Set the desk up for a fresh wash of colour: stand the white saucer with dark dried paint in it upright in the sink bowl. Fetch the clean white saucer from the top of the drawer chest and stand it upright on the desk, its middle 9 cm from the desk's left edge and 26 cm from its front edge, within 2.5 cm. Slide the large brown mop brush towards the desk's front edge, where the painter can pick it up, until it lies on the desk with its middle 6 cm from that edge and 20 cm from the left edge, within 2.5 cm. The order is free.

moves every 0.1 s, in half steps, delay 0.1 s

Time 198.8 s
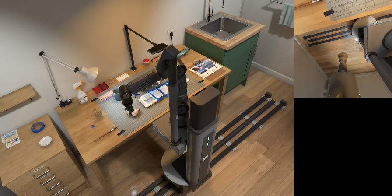C543 R443762491500600500581500559040e524694516

hold
B500502500
B500507500
B500513500
B500520500
B500527500
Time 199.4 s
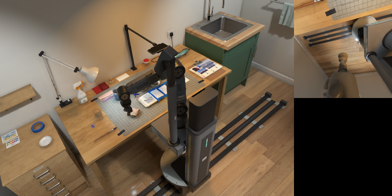C543 R440762489500600500580500559040e522694514

B500534499
B500539499
B500544500
B500549500
B500554499
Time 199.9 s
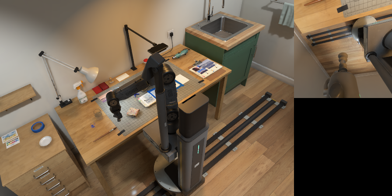C543 R422762476500600500581500559040e506694503

B500558499
B500562499
B499564499
B499567499
B500569499
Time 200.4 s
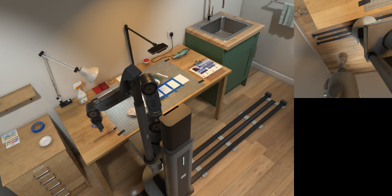C543 R395762456500600500581500559040e480694483

B500570499
B500570500
B499570500
B499569499
B500568499
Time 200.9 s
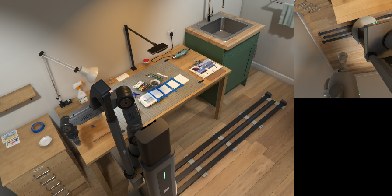C543 R363762433500600500581500559040e448694460

B499566499
B499564499
B500561499
B500556499
B499552500
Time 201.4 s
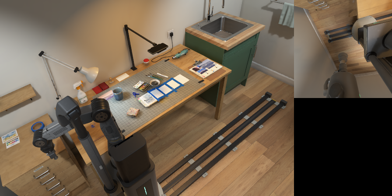C543 R334762412500600500581500558040e419694438

B499547500
B500542500
B499536499
B499530499
B500524500
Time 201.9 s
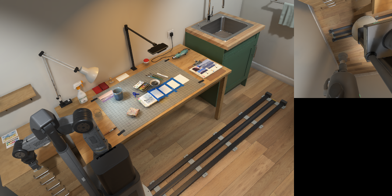C543 R316762399500600500581500558040e398694423

B500518500
B500512500
hold
hold
hold
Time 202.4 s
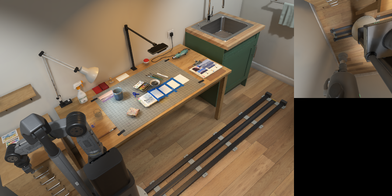C543 R309762394500600500581500558040e391694418

hold
hold
hold
R493510515
R483522534
R471534553
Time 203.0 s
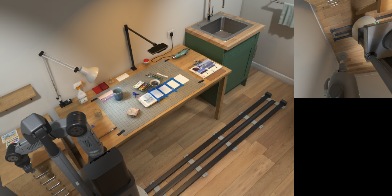C543 R309763395500600500581500558040e391694418

R464544569
R461550577
R460552579
R458552580
R460552582
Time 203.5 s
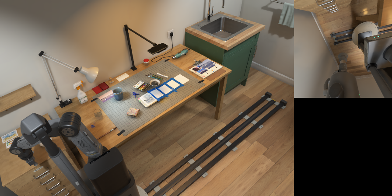C543 R299775414500600500581500558040e380695419

R460552582
R458552580
R458552580
R460552582
R460552582
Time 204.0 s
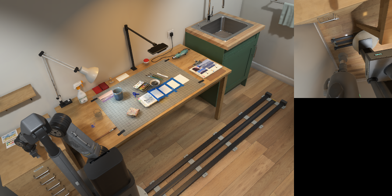C543 R287790437500600500581500558040e363700423

R458552580
R458552580
R460552582
R460552582
R458552580
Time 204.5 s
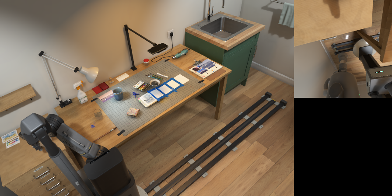C543 R276805460501600500581500558040e346711433

R458550580
R458546583
R457544584
R457542582
R462534573
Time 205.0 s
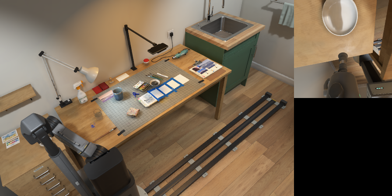C543 R264819483501600500581500558040e332729446

R468524562
R476516544
R484510527
R491504517
R496502507
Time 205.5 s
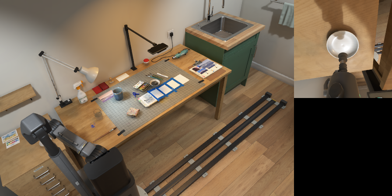C543 R256825498500600500581500558040e326746455

R499502501
hold
hold
R499518499500500500460
R499538499
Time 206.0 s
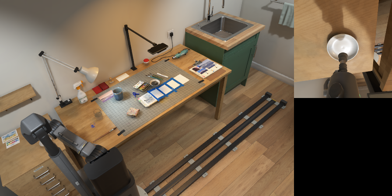C543 R256826499500600500581500558040e326747456

R500546500
R500544500
R500534500
R500522500
R500510500
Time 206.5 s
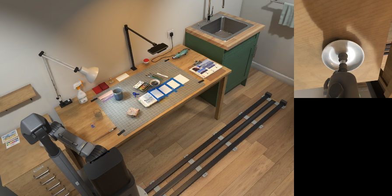C543 R256837499500600500581500558000e324753457

hold
hold
R500482500
R501460499
R511446500
R523446503
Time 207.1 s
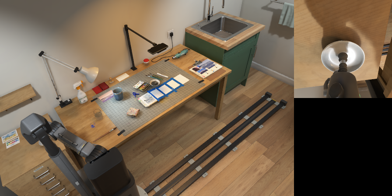C543 R256833499500600500581500558000e325751457

R537456506
R552468508e527442490
R573484512
R590494512
R600498514
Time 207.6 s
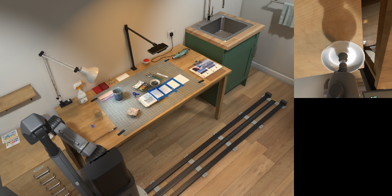C543 R268823501500600500581500558000e332735455

R603498514
R605498515
R606500517
R606500517
R605500515
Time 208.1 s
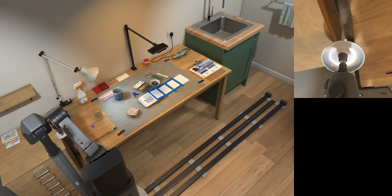C543 R297823505500600500581500558000e347720456

R600498514
R593500512
R579508512
R565518509
R549532508
